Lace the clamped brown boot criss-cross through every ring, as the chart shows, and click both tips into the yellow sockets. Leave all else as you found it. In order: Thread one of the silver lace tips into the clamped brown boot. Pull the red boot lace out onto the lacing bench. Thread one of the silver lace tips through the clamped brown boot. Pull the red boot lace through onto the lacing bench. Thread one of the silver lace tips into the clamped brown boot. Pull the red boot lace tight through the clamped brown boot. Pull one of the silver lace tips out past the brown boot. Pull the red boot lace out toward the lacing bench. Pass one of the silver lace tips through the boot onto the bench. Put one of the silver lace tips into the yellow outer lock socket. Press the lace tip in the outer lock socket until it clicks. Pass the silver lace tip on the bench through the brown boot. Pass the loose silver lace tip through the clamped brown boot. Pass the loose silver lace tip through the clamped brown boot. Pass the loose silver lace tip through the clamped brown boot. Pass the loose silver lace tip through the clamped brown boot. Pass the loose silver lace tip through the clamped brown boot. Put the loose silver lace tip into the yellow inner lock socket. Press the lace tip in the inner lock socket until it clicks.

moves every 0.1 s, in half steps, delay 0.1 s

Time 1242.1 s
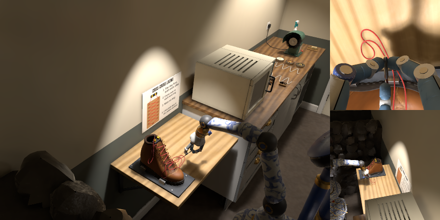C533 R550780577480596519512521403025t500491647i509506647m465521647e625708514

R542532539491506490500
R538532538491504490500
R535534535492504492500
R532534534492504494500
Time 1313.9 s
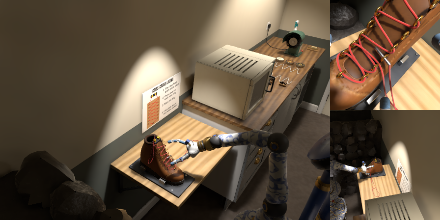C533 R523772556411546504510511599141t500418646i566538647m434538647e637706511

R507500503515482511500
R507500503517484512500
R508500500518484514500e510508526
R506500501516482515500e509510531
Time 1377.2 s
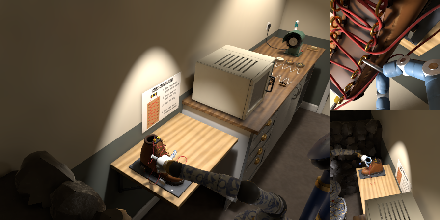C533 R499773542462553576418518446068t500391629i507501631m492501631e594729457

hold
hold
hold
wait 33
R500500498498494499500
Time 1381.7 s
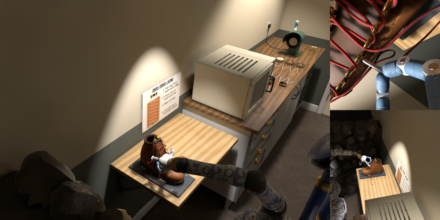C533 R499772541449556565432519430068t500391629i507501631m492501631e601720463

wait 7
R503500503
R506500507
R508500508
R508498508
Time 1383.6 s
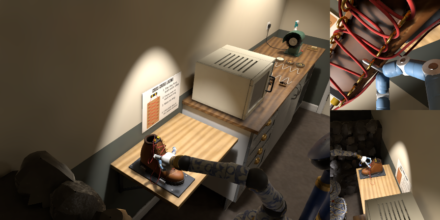C533 R502772544449556565432519430068t500391629i507501631m492501631e603719464

hold
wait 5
R502498501500498500500
R505498503
R506500507498496500500
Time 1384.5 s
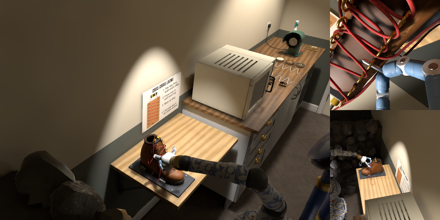C533 R502772544448556565432519429068t500391629i507501631m492501631e603719465

R506500507498496500500
R508498508499496502500
R508498506499496502500
R506498507498496500500
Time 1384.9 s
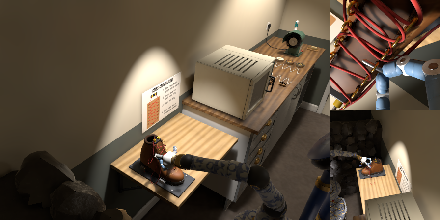C533 R503772545446556563434518427068t500391629i507501631m492501631e605717467

R503498503498498500500
hold
hold
hold
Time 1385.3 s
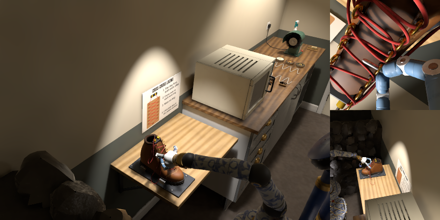C533 R504772546445557561435517426068t500391629i507501631m492501631e606716468

hold
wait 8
R500500502501504498500t500505504i507507507m492508508
R502500501505510497500t500531517i547531515m453531515
R502500500507512496500t500550518i561539511m444537511
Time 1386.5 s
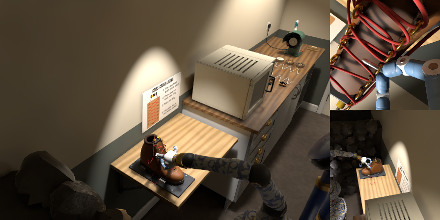C533 R504772546446557562434517427068t500391629i508502632m491502632e606716468

R498502500507512494500t500538512i572544500m434542502
R496508507507512494500t500514503i563537489m464522496
R501496498507512496500t500493500i517509497m488506500
R504494491505510497500t500487500i495496505m501498504
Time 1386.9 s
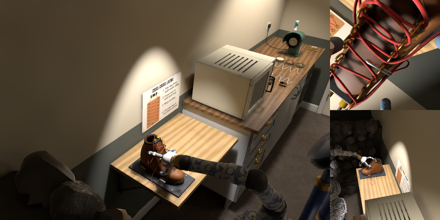C533 R504772546453555569429523433141t500432646i575545641m431542642e602720463

R506492490503506497500t500491499i486491509m504496504
R511488487t500497500i490493506
R513486487502500500500
R511488487507498494500
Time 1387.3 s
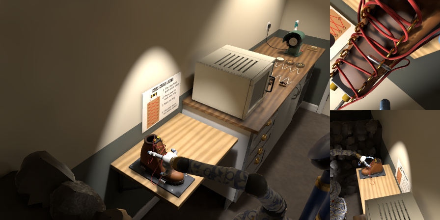C533 R506770544458554573426526437142t500421646i570541645m431540646e602721459

R509490488513496487500
R506496490516496482500
R503498493518496479500
R499500494519496477500
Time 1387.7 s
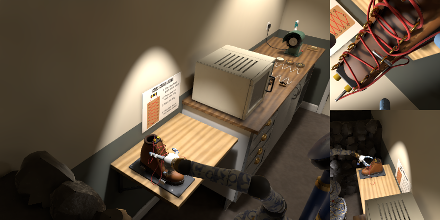C533 R508768542460552576430536438141t500422647i568539647m432539646e604722456

R500500492519494477500
R501500494521494475500
R501500494522494472500
R501502494524496472500
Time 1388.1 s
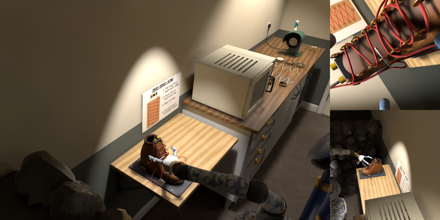C533 R508768540465547581441556442141t500422647i568539647m432539646e602725453

R500500492524496472500
R501500494522496472500
R501500496522496470500
R501500494522498470500
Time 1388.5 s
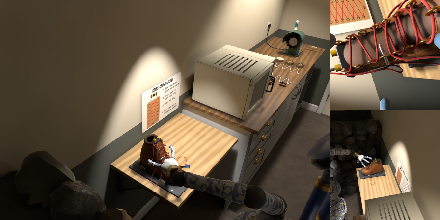C533 R508768539471539587456576451140t500422647i567539647m432539646e599729450

R501500494522498470500
R500500492521498468500
R500500492519498469500
R501502494519498469500
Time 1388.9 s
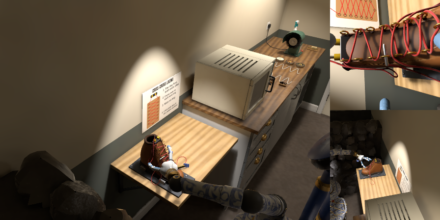C533 R509768538477531592476590464140t500422647i568539647m432539646e596733448

R501500494520500471500
R501500494518500473500
R501500494515500476500e489522488
R501500496515500476500
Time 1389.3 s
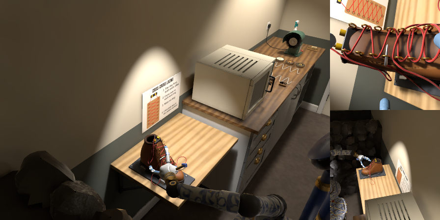C533 R509768537482522596496597476140t500422647i568539647m432539646e594737446

R501500494515502476500
R501502496511502479500
R501502498509502484500
R501500498506500490500
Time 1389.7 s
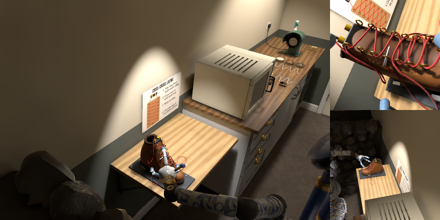C533 R509768536486516598512598486140t500422647i568539647m432539646e592741444

hold
R500498500
hold
Rt500500499i498499499m504498500
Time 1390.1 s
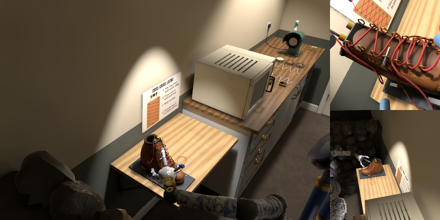C533 R509768535486514598517598489140t500422647i568539647m432539646e591742444

Rt500511503i490494503m510494503
Rt500514504m510494503
Rt500514504i490494503m510494503
Rt500515503i490494502m510494502
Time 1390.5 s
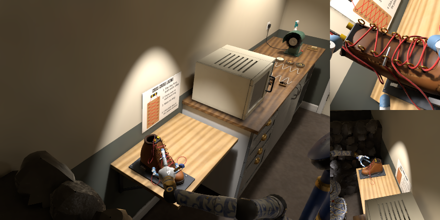C533 R509768535486514598517598489121t500432650i560534649m440534648e591742444

Rt500515502i490494501m510494501
Rt500515501i490494501m510494501
Rt500515501i490495501m510494501
Rt500515500i490495500m510494500
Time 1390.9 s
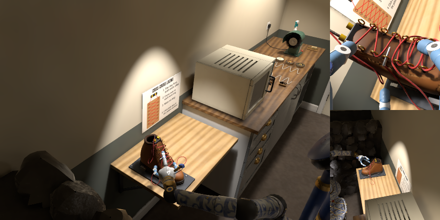C533 R509768535486514598517598489092t500450652i549528650m452528650e591742444

Rt500515499i490495500m510494500
Rt500516498i490494500m510494500
Rt500516497i490494499m510495499
Rt500516496i490494499m509495499
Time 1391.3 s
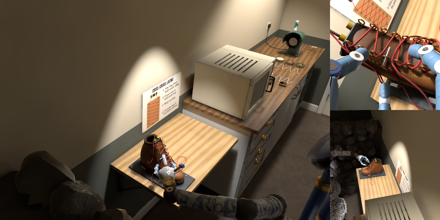C533 R509768535486514598517598489062t500469651i537522651m463521650e591742444

Rt500513496i498499498m503499498
Ri492495498m505497498
Rt500504499i492496499
Ri494496500m505497498
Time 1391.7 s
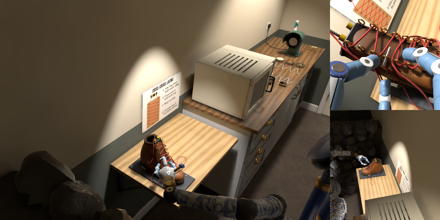C533 R509768535486514598517598489041t500484647i529517649m470517648e591742444

Ri494497500
Ri494496499m502499499
Ri493496499
Ri493496499
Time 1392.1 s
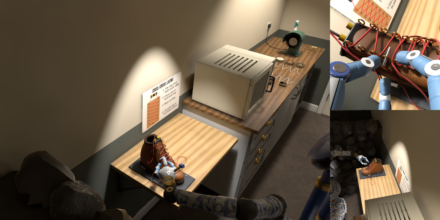C533 R509768535486514598517598489031t500484647i522512648m474515647e591742444

Ri493496499
Ri495497499
hold
hold
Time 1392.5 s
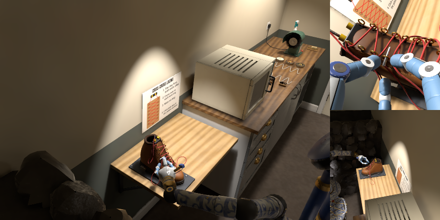C533 R509768535486514598517598489026t500484647i514508647m474515647e591742444

R501500504494500501500
R502498508486498503500
R504496516472496504500
R505496521461496507500
R506498527451494509500
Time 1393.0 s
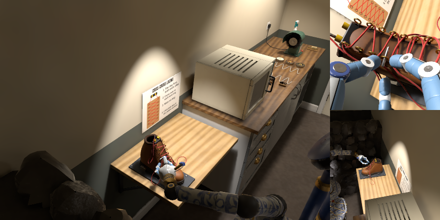C533 R510768537485523596515597479025t500484647i514508647m474515647e593736447

R505498530447494508500
R507496531445494509500
R505496530449494510500
R501498522461492509500
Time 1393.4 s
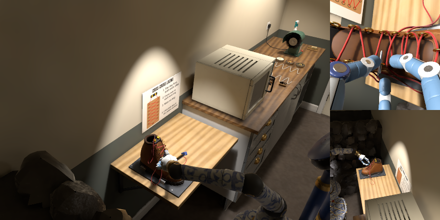C533 R510768542479554581511584447025t500484647i514508647m474515647e599722464

R494502518475492506500
R493506512485490506500
R494508510493492504500
R497504505497494503500
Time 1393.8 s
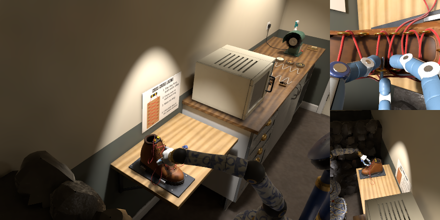C533 R509769545471569567510572431025t500484647i514508647m474515647e602717474

R497502503
R500500502500500500500
hold
hold
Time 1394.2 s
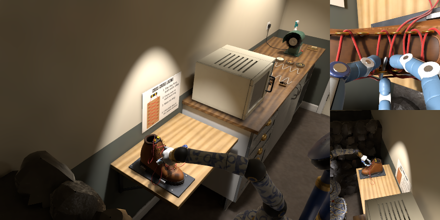C533 R509769546469569565511571430025t500484647i514508647m474515647e603716475

hold
hold
hold
hold
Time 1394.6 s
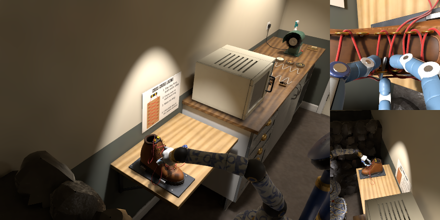C533 R509769546469569565511571430025t500484647i514508647m474515647e603716475

hold
R500500500497500505500
R498500500492500508500
R498500500486500511500
R496502501486500511500
R499502502488500511500
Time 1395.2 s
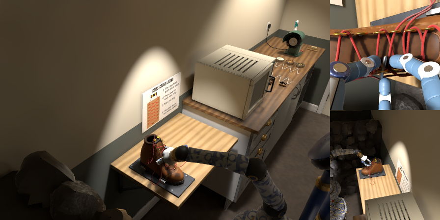C533 R508770546466571562508568427025t500484647i514508647m474515647e604715477

R499502502494500508500
R499502502497500503500
hold
R498500500
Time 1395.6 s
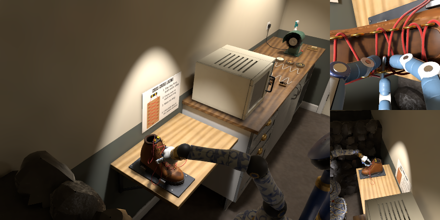C533 R508770546462572558504564423025t500484647i514508647m474515647e606714479

hold
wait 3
R498500500
hold
hold
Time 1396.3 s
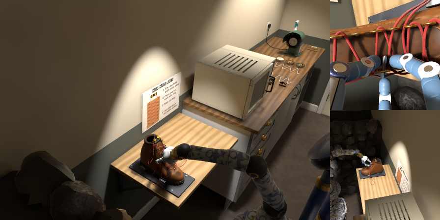C533 R507770546462573558504563423025t500484647i514508647m474515647e605714479

hold
Rt500506500i495497500
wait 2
Ri497498499
Rt500503499i495498498
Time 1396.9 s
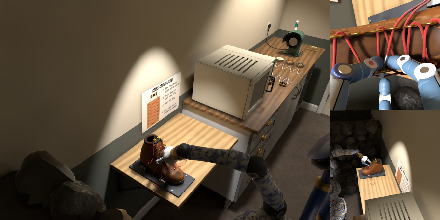C533 R507770546462572558504564423020t500489647i511506648m474515647e605714479

Rt500505498i494497497
Rt500506497i493496496
Rt500506496i492495495
Rt500506496
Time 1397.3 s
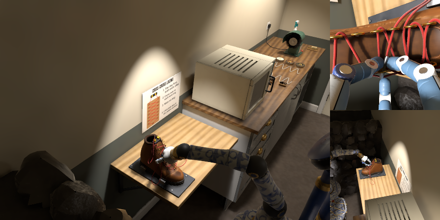C533 R507770546462572558504564423018t500490647i509506647m474515647e605714479

hold
hold
R500500500t500500501i501498501m494503500
Rt500500502
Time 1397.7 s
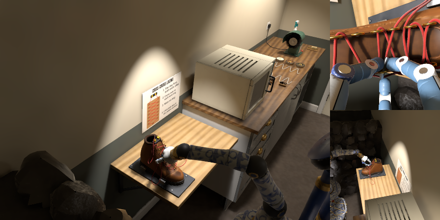C533 R507770546462572558504564423018t500490646i508506646m474515647e605714479

Rt500501501i502497501m494504500
Ri500497500m494504500
Rt500504499i498496499
Rt500505497i496496497
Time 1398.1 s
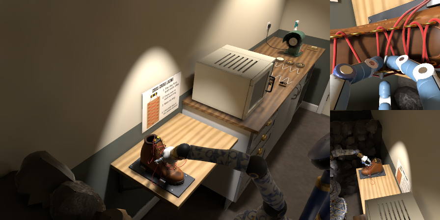C533 R507770546462572558504564423024t500489648i510505648m467519647e605714479

hold
hold
Rt500501499i499500499
Rt500501499i498500499
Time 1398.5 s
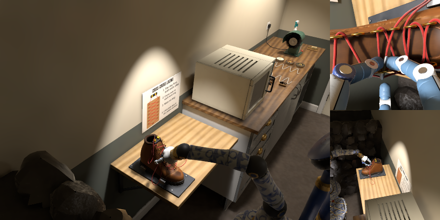C533 R507770546462572558504564423025t500490647i509505647m465521647e605714479

Rt500502498i498499498
Rt500503498i497498498
Rt500504498i497497498
R502500501t500505498i496497498
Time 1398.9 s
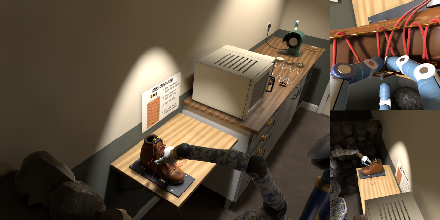C533 R507770546462573558504564423026t500489646i509506647m465521647e605714479

R505498505
R508498508
R508496508
R508496508
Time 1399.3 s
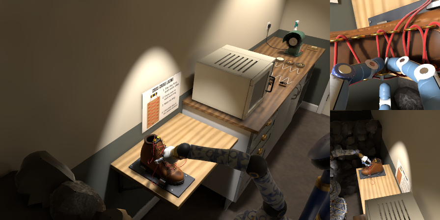C533 R508770547462573558504563423025t500491646i508507646m465521647e606714479

R511496510
R512498509
R512496507
R513492503
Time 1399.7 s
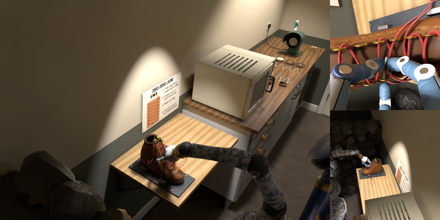C533 R510770549462572558504563423025t500491646i509507647m464521647e607713480

R516490500t500499501i500498500m501499500
R518490496i500497500m503497499
R515490494t500498502i500495500m504496499
R509492496i499494499m503498499
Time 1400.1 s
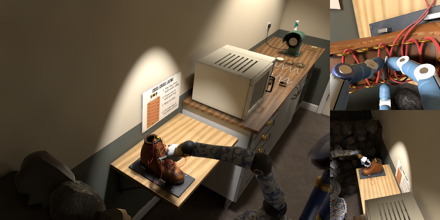C533 R513768549462572558504563423027t500490647i509506647m463521647e610711480

Rt500501500i497494498m500500501
Rt500504498i495496497
Rt500506497i494498497m498501501
hold
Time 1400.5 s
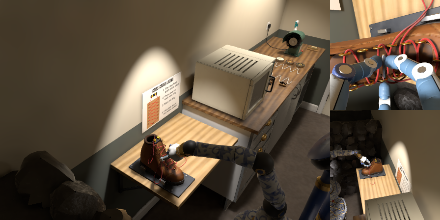C533 R514767549462572558504564423026t500488648i510503647m465520647e612710481

hold
R502500501t500501499i500501500
R511496504496496499500t500502499i500500499
R520492508491490498500t500502498
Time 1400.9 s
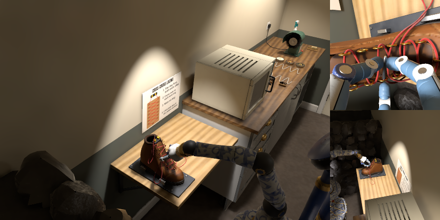C533 R515767549462573558504564423025t500490647i509505647m464520647e612710481

R534486515485484497500t500503498i499498498
R542486521480482494500i498497498
R549490536476488493500i497495498
R551496550473498492500
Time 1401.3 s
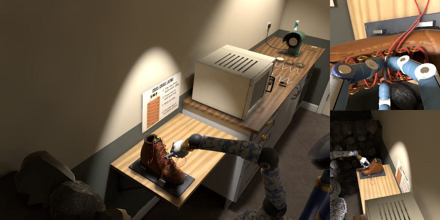C533 R521765551459578547513556418026t500491646i510506647m464520647e619707487

R552502558475506489500
R553510560476508487500
R555520559478510487500
R556528557478510487500
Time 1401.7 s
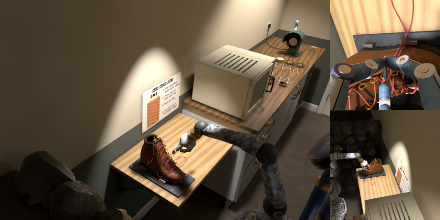C533 R531766562465588533515540410026t500490646i510505647m464520647e619707494

R555536553482510486500
R555542549485508487500e473514525
R554546547485508487500
R554548545487508487500
